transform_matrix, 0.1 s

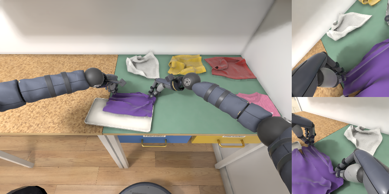R 583 17 835, -28 53 -80, 89 46 0, 0, tips 14 44 125, 22 54 127, 4 53 127, -13 47 122, -27 49 109. L 588 212 838, -1 2 -100, -100 8 1, 0, tips 16 -41 125, 23 -52 126, 3 -47 126, -12 -47 121, -28 -49 109. Base. Head 5 52. Camera 125 7 1401, 61 5 -79, 9 -100 0
right matrix: -0.366 0.888 -0.279 0.583 0.713 0.460 0.530 0.017 0.599 -0.005 -0.801 0.835; gripper: 0.000; thumb: 0.014 0.044 0.125; index: 0.022 0.054 0.127; middle: 0.004 0.053 0.127; ring: -0.013 0.047 0.122; little: -0.027 0.049 0.109
left matrix: -0.084 -0.996 -0.005 0.588 -0.996 0.084 0.022 0.212 -0.021 0.007 -1.000 0.838; gripper: 0.000; thumb: 0.016 -0.041 0.125; index: 0.023 -0.052 0.126; middle: 0.003 -0.047 0.126; ring: -0.012 -0.047 0.121; little: -0.028 -0.049 0.109
base: 0.000 0.000 0.000
head: 0.086 0.906

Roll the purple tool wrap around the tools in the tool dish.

right matrix: -0.369 0.888 -0.275 0.582 0.715 0.460 0.527 0.017 0.594 -0.002 -0.804 0.838; thumb: 0.017 0.069 0.115; index: 0.020 0.037 0.120; middle: 0.005 0.045 0.123
left matrix: -0.084 -0.996 -0.001 0.587 -0.996 0.084 0.022 0.212 -0.021 0.003 -1.000 0.841; thumb: 0.018 -0.064 0.116; index: 0.020 -0.037 0.120; middle: 0.004 -0.041 0.123
